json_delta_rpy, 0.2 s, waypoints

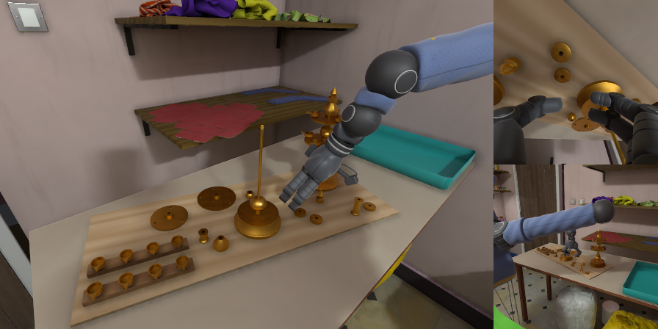R 655 -272 76, 35 25 -90, -37 92 11, 42, tips 0 -33 158, 15 32 160, -15 31 160. Camera 282 136 478, 73 -48 -49, -55 -84 2

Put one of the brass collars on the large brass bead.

{"arm": {"position": {"x": 1.5, "y": -22.9, "z": -18.5}, "rotation": {"roll": -0.2, "pitch": 0.1, "yaw": 6.0}, "thumb": {"thumb_x": 0.0, "thumb_y": -0.1, "thumb_z": 0.0}, "index": {"index_x": 0.0, "index_y": 0.1, "index_z": -0.1}, "middle": {"middle_x": 0.0, "middle_y": 0.1, "middle_z": -0.2}}}
